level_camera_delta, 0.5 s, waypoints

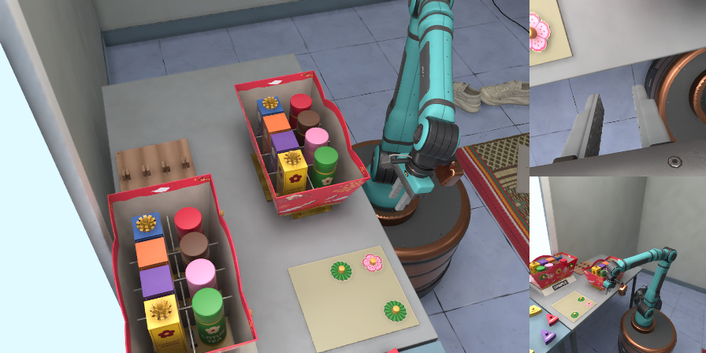R 346 1091 826, -21 98 -5, -27 -1 96, 29. Base. Camera 1188, 0 77 64, 100 -1 0

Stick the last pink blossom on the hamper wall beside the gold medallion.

R444521391524500410500 B500500500
